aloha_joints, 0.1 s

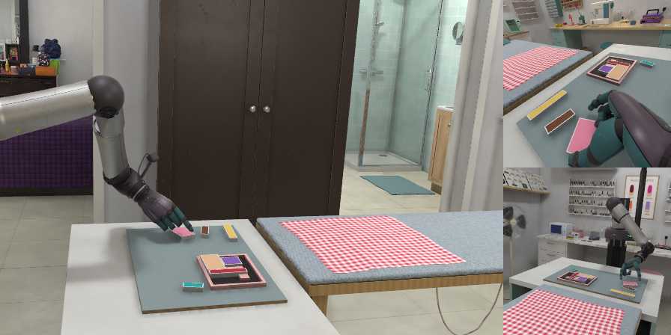R joints 8 77 43 88 58 -76 12, 666 84 50, 68 8 -73, 11 -99 0, 57, tips 15 -2 124, 14 95 125, 6 44 74, -10 40 66, -22 39 59. Torso joints 762. Base. Camera 20 -1380 604, 50 84 -23, 86 -50 6
[0.146, 1.338, 0.758, 1.538, 1.006, -1.329, 0.215, 0.59, 0.015, -0.002, 0.124, 0.014, 0.095, 0.125, 0.006, 0.044, 0.074, -0.010, 0.040, 0.066, -0.022, 0.039, 0.059, 0.762, 0.000, 0.000, 0.000]

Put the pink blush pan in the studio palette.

[0.136, 1.350, 0.754, 1.531, 1.000, -1.326, 0.221, 0.59, 0.015, -0.002, 0.124, 0.014, 0.096, 0.125, 0.006, 0.044, 0.074, -0.010, 0.040, 0.066, -0.021, 0.039, 0.059, 0.762, 0.000, 0.000, 0.000]
